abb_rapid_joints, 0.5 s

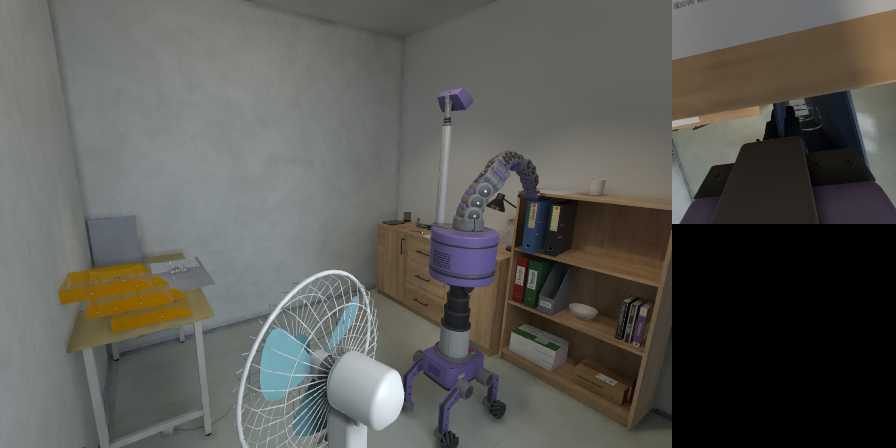R joints 35 14 -28 12 39 19 0, 720 28 298, 37 0 -93, -1 -100 0, 7. Torso joints 239. Base. Camera -1494 -1104 671, 51 83 -22, 85 -53 0
MoveAbsJ [34.9,14.0,-27.7,11.9,38.8,18.6,-0.1], vmax, fine, tool0;
g_MoveTo 7.2;
Set_torso [239.2];
Set_base [0.0,0.0,0.0];

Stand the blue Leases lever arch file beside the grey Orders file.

MoveAbsJ [29.0,9.3,-29.8,18.5,60.8,16.3,-17.8], vmax, fine, tool0;
g_MoveTo 0.2;
Set_torso [244.8];
Set_base [0.1,0.1,0.0];
